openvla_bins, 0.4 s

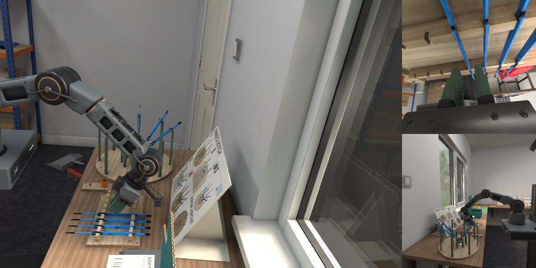R -269 227 956, -61 75 25, 12 40 -91, 20. Base. Camera 664, 13 -91 -38

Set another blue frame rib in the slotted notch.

126 141 133 128 128 128 55 128 128 128
